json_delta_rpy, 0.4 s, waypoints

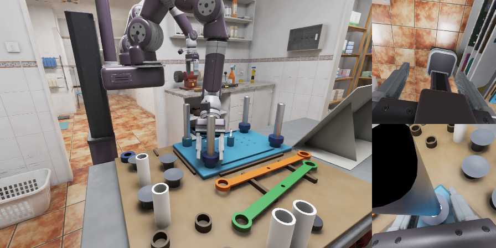R 156 -483 920, -38 -58 -72, -84 54 0, 57. L 439 179 1137, 0 0 -100, 0 -100 0, 94. Base. Camera -109 -884 1192, 40 86 -32, 90 -43 -2

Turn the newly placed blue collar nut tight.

{"right": {"position": {"x": 12.9, "y": 4.4, "z": 0.2}, "rotation": {"roll": -0.1, "pitch": 0.3, "yaw": -0.2}}, "left": {"position": {"x": -0.3, "y": 0.0, "z": 0.1}, "rotation": {"roll": 0.0, "pitch": -0.1, "yaw": 0.0}}, "base": {"forward": -0.1, "left": 0.2, "turn_left": 0.0}}
